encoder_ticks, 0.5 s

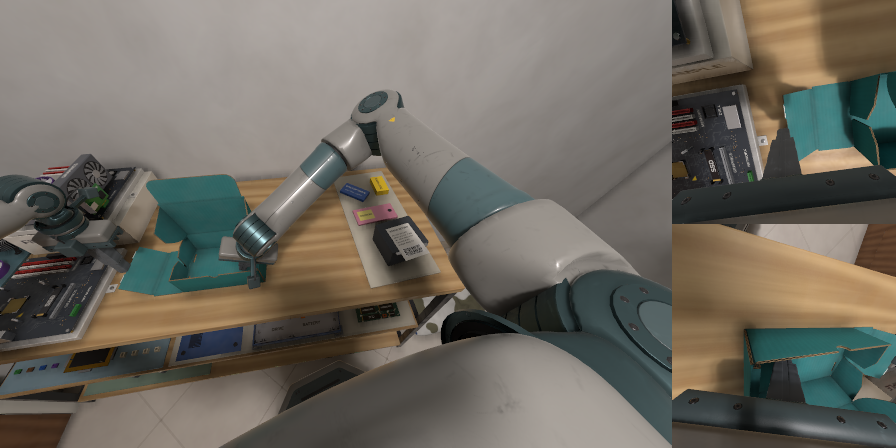R joints 90 11 -117 116 -135 58 -39, 534 88 17, 37 32 -87, 23 88 42, 0. L joints 82 53 -89 94 81 -85 26, 630 380 63, 2 5 -100, -27 -96 -5, 0. Torso joints 686. Base. Head -24 50. Camera 122 -29 607, 58 -26 -77, -40 -92 0
3071,2178,720,3366,517,2710,1602,0,2975,2650,1030,3117,2974,1077,2342,0,686,0,0,2048,1777,2620

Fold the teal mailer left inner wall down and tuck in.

3058,2171,712,3350,516,2704,1598,0,2976,2636,1038,3142,2985,1067,2375,0,686,0,0,2048,1778,2620
